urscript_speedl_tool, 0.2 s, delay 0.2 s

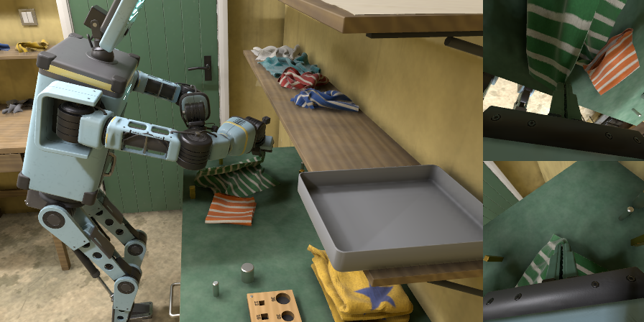R 83 705 1390, 20 78 59, 95 -1 -31, 2. L -148 703 1272, 10 94 -32, 48 -33 -81, 2. Base. Camera 1600, 0 47 88, 100 0 0

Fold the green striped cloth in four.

speedl(in_tool([-0.075, 0.060, 0.003, 0.00, 0.00, 0.00]), a=5) # right
rq_move(255) # right
speedl(in_tool([-0.002, 0.055, 0.057, 0.03, -0.05, -0.01]), a=5) # left
rq_move(254) # left
set_base([0.000, 0.000, 0.00])
